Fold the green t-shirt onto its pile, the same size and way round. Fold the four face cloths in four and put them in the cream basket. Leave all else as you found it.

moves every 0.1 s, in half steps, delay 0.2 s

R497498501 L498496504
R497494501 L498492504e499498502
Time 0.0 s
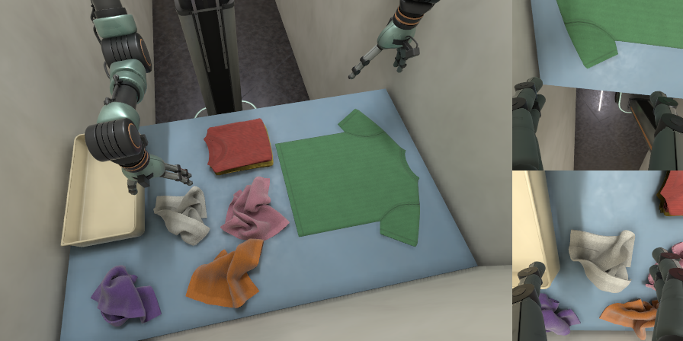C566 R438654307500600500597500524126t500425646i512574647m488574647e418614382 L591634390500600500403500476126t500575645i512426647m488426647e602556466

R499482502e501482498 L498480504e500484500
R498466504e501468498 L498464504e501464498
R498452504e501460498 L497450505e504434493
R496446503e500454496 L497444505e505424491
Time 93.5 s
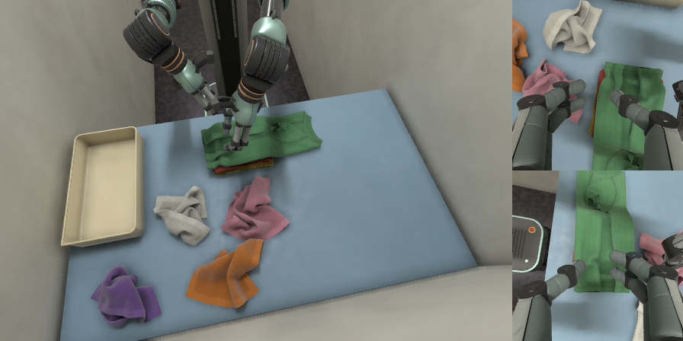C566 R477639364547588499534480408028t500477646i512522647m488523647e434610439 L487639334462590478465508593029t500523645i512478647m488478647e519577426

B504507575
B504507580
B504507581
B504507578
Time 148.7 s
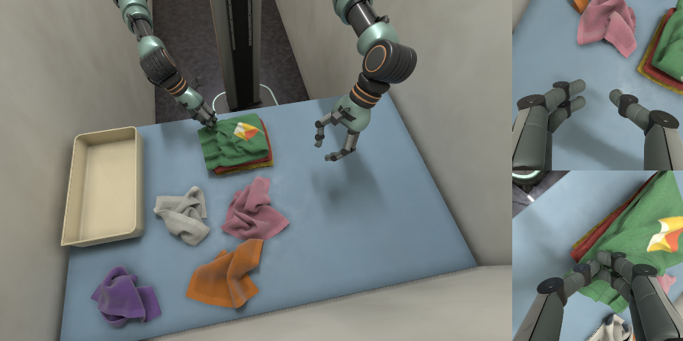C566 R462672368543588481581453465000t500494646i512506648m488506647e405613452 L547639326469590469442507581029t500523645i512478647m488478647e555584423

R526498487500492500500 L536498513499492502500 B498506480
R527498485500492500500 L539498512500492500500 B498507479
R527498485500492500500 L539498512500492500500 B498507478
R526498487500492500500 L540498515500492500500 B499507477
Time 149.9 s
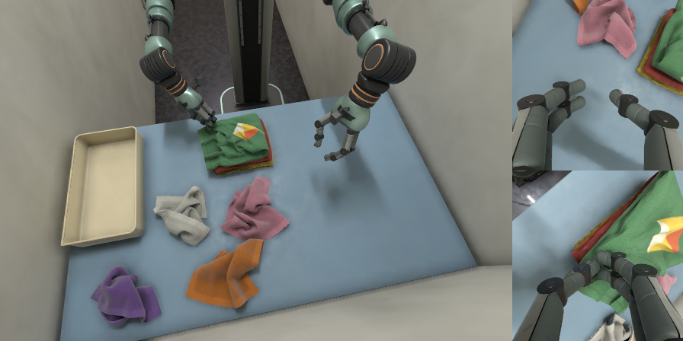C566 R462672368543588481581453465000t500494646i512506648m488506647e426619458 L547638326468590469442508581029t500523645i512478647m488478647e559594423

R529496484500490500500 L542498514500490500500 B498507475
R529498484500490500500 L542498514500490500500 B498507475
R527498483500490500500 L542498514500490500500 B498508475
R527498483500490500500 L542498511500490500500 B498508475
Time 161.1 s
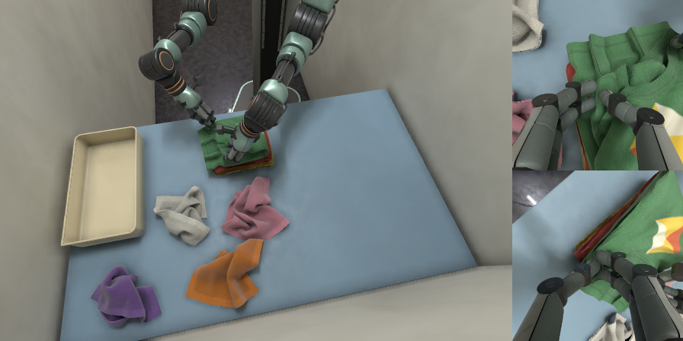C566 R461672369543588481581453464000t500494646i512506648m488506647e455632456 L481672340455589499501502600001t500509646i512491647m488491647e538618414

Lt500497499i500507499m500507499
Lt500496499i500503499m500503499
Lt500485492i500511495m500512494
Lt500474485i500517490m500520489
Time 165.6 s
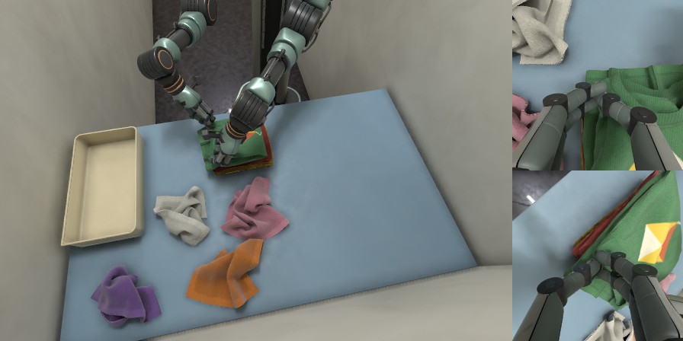C566 R461670368543588481581453464000t500494646i512506648m488506647e455631456 L471670334453588488483504598000t500503645i512502644m488494648e534614413

R501502503 L502502496
hold
L501498503
hold
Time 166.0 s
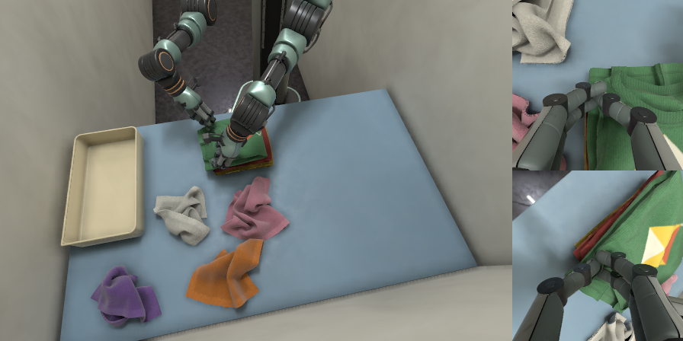C566 R461672368543588481581453464000t500494646i512506648m488506647e455632456 L471671333453588488483504598000t500503645i512502644m488494648e534612411

R501498503
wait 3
Rt500530480i500476486m500477487 Lt500474482i500515490m500525486
Rt500516490i500489493m500489493 Lt500488491i500503496m500512492
Rt500495497i500506498m500507498 Lt500509498i500486501m500494497
Rt500484499i500514499m500515499 Lt500519501i500483502m500485499
Rt500481500i500516500m500516500 Lt500521502i500481503m500483500
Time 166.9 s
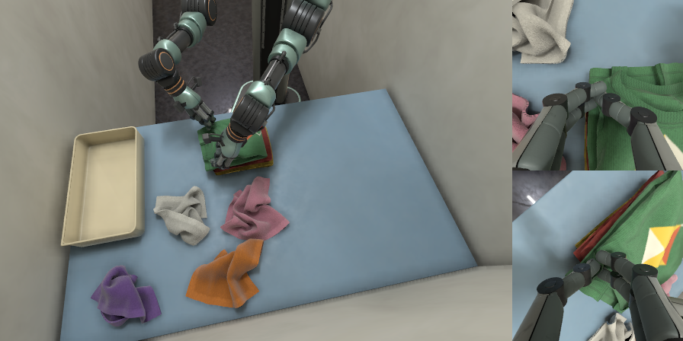C566 R461672368543588481581453464000t500494646i512506647m488506647e455632456 L471671333453588488483504598000t500503645i512502644m488494647e534612411

Rm500513501 Li500485502
Rt500494501i500506501m500505501 Lt500506500m500495500
Ri500501500 Lm500499500
Rt500502500i500498500m500499500 Lt500499500
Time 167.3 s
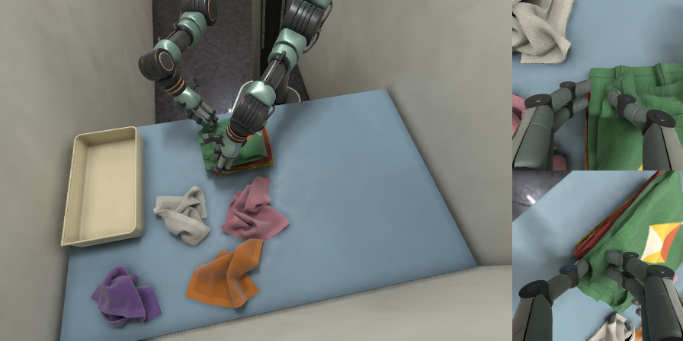C566 R461672368543588481581453464025t500478645i512520646m488520646e455632456 L471671333453588488483504598024t500522645i512483646m488480646e534612411

Rt500506498i500495499m500495499
Rt500509497i500493498m500493498
Rt500506499i500495499m500495499
Rt500502500i500498500m500498500
Rt500499501
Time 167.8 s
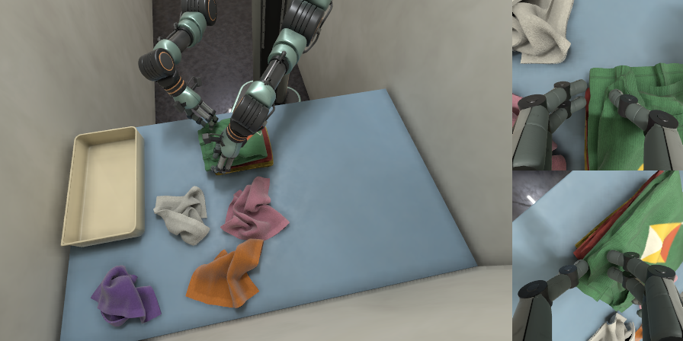C566 R461672368543588481581453464020t500481644i512518646m488518646e455632456 L471671333453588488483504598027t500522645i512479646m488478646e534612411

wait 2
R498496504t500499501 L504494502
R492490507 L507482499
R484482509t500499501 L511470497
R478474511t500497501i500503501m500503501 L515462497
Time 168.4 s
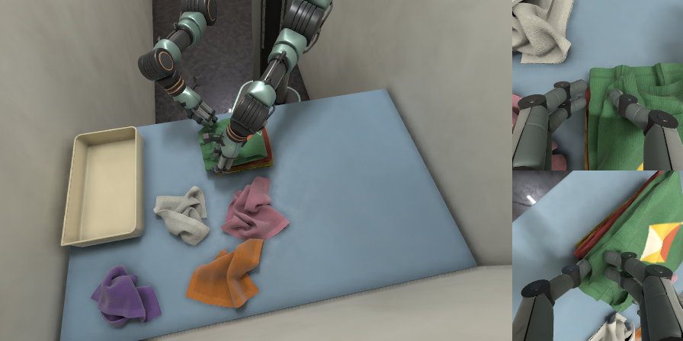C566 R461671368543588481581453464017t500483645i512516646m488516646e455632456 L471671332453588488483504598027t500522645i512479646m488478646e534612411

R476468510t500496501i500505501m500505501 L520460497
R479470509t500496500 L522464498
R481472506 L526470498
R482472504 L530472498
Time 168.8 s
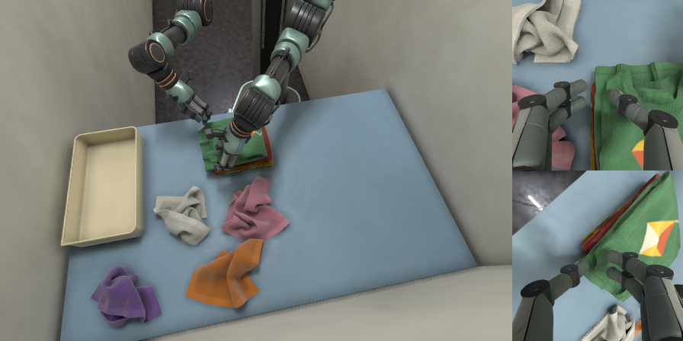C566 R456666370543588481581453464022t500480646i512519647m488519647e452632457 L474663331453588488483505598027t500522645i512479646m488478646e535613411

R480470503 L534474500
R483470502 L538476502
R484472500 L535482503
L521488503
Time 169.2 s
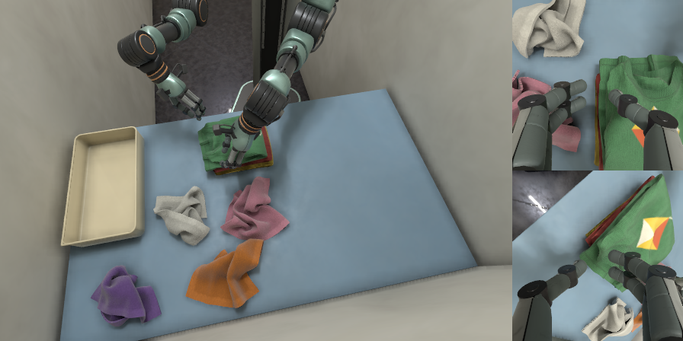C566 R452661371543588481581453464026t500478645i512521647m488521647e448631456 L481658331453588488483505598027t500522645i512479646m488478646e538615411

hold
hold
R501498503
R501494503 L501496503
R501484503e499486497 L501484503e500482496
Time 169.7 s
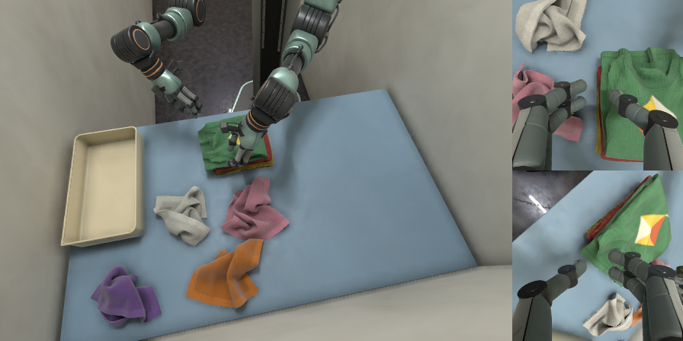C566 R450658370543588481581453464026t500478645i512521647m488521647e446630455 L484656331453588488483504598027t500522645i512479646m488478646e540617412

R502468501e499468497 L501468503e500464496
R502452501e499454497 L499452502e500452496
R501444503e498452495 L501444503e498450495
R501446503e498454495 L501446503e500452496
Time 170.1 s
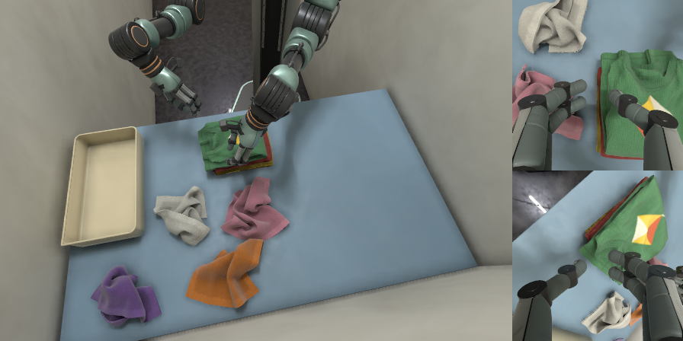C566 R450655370543588481581453464026t500478645i512521647m488521647e446627455 L484653331453588488483504598027t500522645i512479646m488478646e540614412

R501452503e497454496 L502450501e500452496
R502456501e499454497 L502456501e500452496
R502464501e500456500 L501464503e502454496
R501478503e500468500 L501480503e501466498
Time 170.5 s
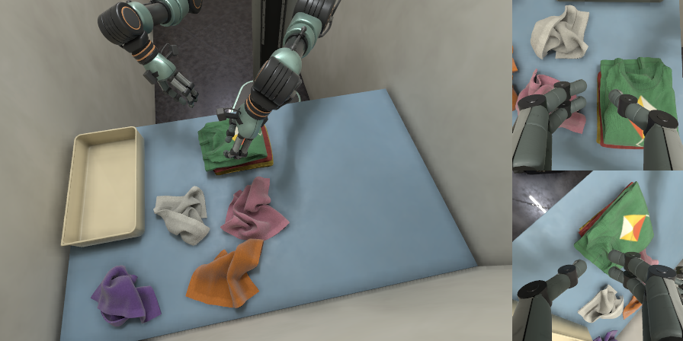C566 R450644371543588481581453464026t500478645i512521647m488521647e446618455 L484642331453588488483504598027t500522645i512479646m488478646e540604412

hold
R501500503
hold
hold
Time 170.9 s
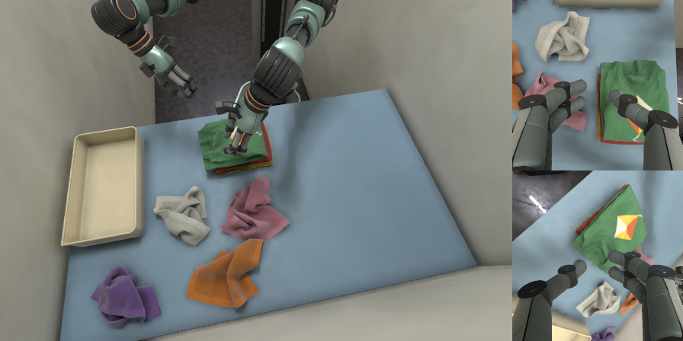C566 R450639371543588481581453464026t500478645i512521647m488521647e446612455 L484638331453588488483504598027t500522645i512479646m488478646e540598412

hold
B502497503
B507490511
B513480521
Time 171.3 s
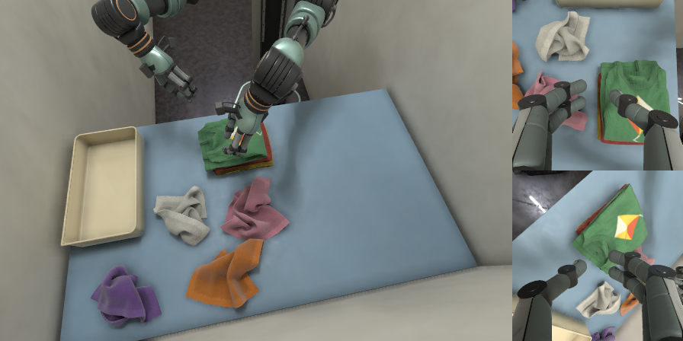C566 R450639371543588481581453464026t500478645i512521647m488521647e446612455 L484638331453588488483504598027t500522645i512479646m488478646e540598412

B519470531
B526461541
L493498501 B531455548
B534451552
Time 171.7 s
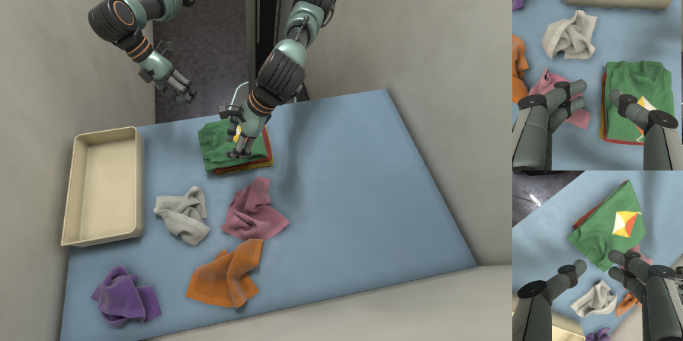C566 R450639365544588483583453469026t500478645i512521647m488521647e440612449 L486638327454587485478504597027t500522645i512479646m488478646e537598410

B536447556
B538445560
B538446560
B537447558
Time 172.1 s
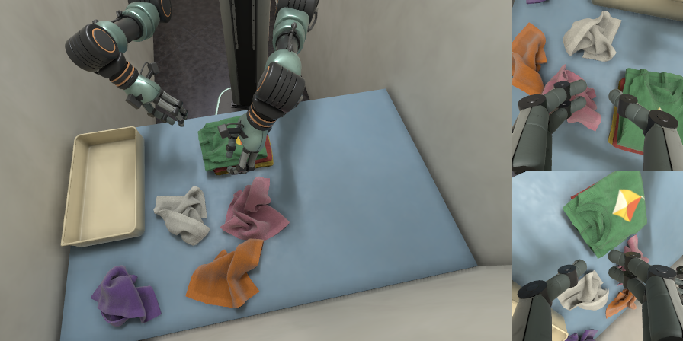C566 R446639347546588490586453482026t500478645i512521647m488521647e424612428 L488638315457588478463504593027t500522645i512479646m488478646e526598406

B535449555
B531455549
B527461543
B522467536
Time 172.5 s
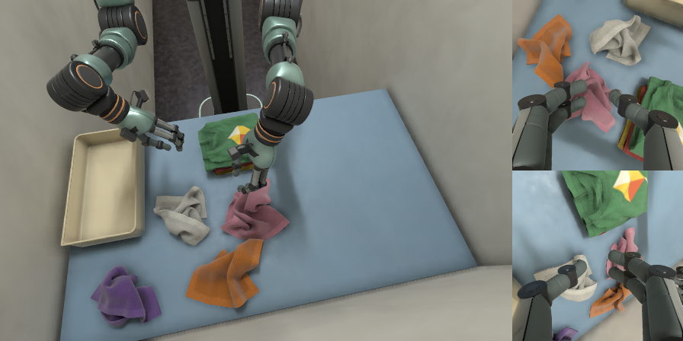C566 R447640327547588499588453497026t500478645i512521647m488521647e411612404 L493638303461588471447504585027t500522645i512479646m488478646e515598399

B516475526
B509485515
hold
hold
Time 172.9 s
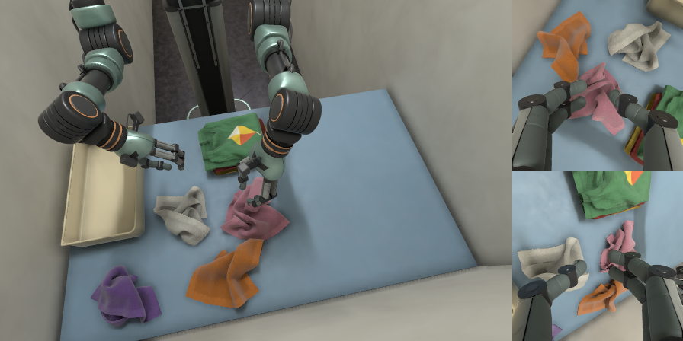C566 R449640315547588504588453506026t500478645i512521647m488521647e405612387 L498638296465588467438504579027t500522645i512479646m488478646e509598394

hold
hold
hold
hold
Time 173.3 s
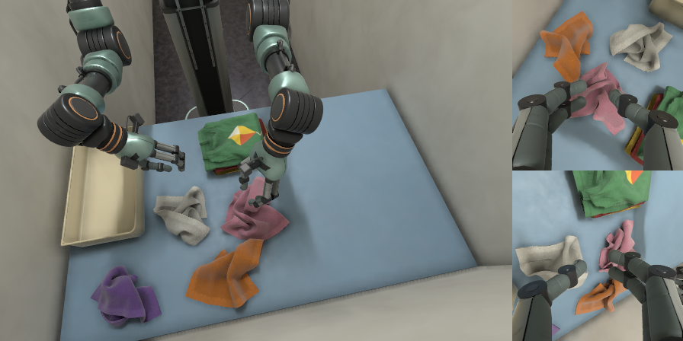C566 R450639315547588504588453507026t500478645i512521647m488521647e405612386 L499637296465588467438505578027t500522645i512479646m488478646e509598394

hold
hold
hold
hold
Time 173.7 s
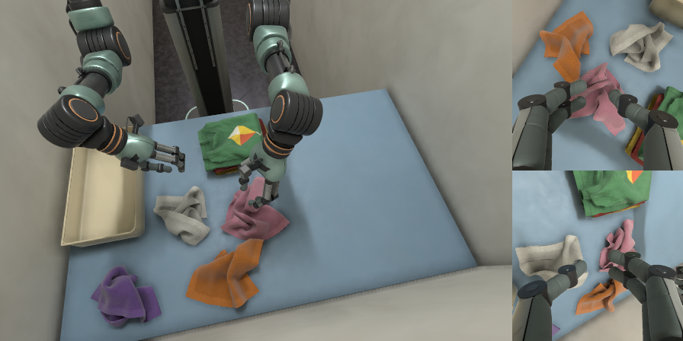C566 R449640314547588504588453507026t500478645i512521647m488521647e405612386 L498638295465588467438504578027t500522645i512479646m488478646e509598393

R499500502500502500500t500501500i500499500m500499500 L500500504500502500500t500499500
R498504499504514502500t500502499i500498499m500498499 L504506514498512495500t500496500i500504500m500504500
R496510498506526501500t500510497i500492498m500492498 L512514525498522492500
R498512499506534501500t500503499i500497499m500497499 L515518531497528489500t500498499i500501500m500501500
